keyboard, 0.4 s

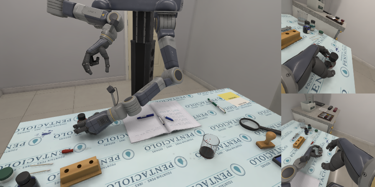R -178 233 613, 17 91 -37, -94 3 -35, 54, tips 15 12 125, 23 81 126, 7 81 125, -10 41 66, -21 39 60. L -245 446 516, -74 52 43, 51 1 86, 60, tips 15 -9 124, 24 -84 125, 7 -84 125, -9 -39 64, -21 -39 58. Camera 483, 1 49 87, 100 -2 0

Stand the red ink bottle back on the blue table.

L> d39 r41 s22 z11 ring -1 -1 1 little 0 0 1
